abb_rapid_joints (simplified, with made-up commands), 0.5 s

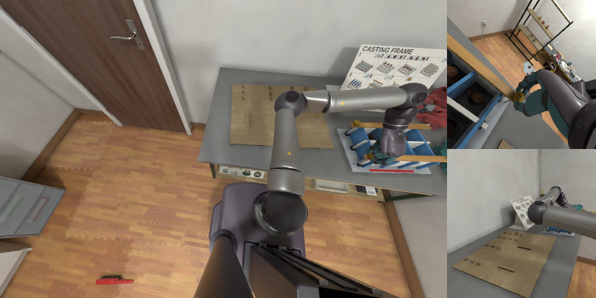R joints 3 83 -99 81 48 91 75, 334 -406 120, 1 -1 -100, -96 -27 0, 20, tips 15 29 125, 24 64 126, 5 65 125, -10 43 56, -22 42 51. Torso joints 607. Base. Camera 4 161 672, 44 6 -90, 14 -99 0
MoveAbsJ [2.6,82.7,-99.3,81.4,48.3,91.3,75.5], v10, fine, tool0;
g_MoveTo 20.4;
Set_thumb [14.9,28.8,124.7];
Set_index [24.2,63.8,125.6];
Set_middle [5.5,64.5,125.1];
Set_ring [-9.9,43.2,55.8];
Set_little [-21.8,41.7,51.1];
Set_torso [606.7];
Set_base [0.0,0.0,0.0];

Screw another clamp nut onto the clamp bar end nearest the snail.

MoveAbsJ [-7.9,75.2,-95.8,99.4,54.6,61.8,34.8], v150, fine, tool0;
g_MoveTo 34.7;
Set_thumb [14.8,21.2,124.7];
Set_index [24.3,72.3,125.6];
Set_middle [6.0,71.1,125.1];
Set_ring [-9.9,41.5,61.5];
Set_little [-20.8,39.6,55.3];
